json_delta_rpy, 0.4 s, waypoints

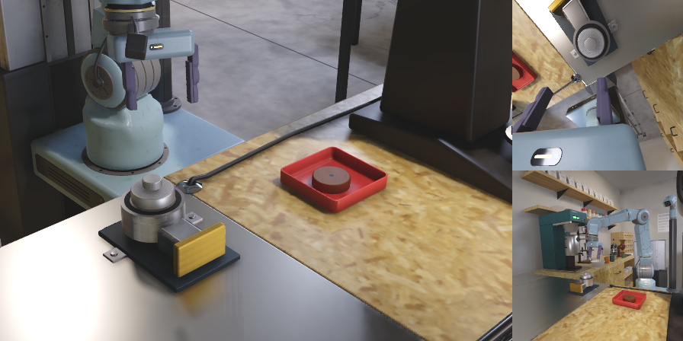R 435 -249 1111, 18 -12 -98, -36 -93 5, 72. Camera 1244 -851 1597, -60 62 -51, 70 71 3

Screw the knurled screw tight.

{"arm": {"position": {"x": -13.8, "y": 9.4, "z": 15.0}, "rotation": {"roll": -2.4, "pitch": -3.7, "yaw": 0.4}}}
